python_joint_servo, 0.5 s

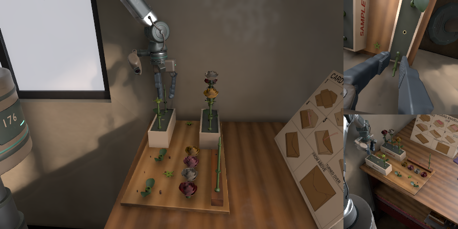R joints -24 58 85 -2 36 -54, 613 251 962, 3 -1 -100, -98 18 -3, 26. Torso joints 378. Base. Camera 630 -675 1302, 2 91 -41, 100 -3 -4
arm.servo_j([-0.415, 1.010, 1.477, -0.034, 0.628, -0.950])
arm.gripper.move(0.026)
torso.move(0.378)
base.move(0.000, 0.000, 0.000)

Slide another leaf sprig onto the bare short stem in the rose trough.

arm.servo_j([-0.402, 0.877, 1.526, -0.031, 0.713, -0.945])
arm.gripper.move(0.057)
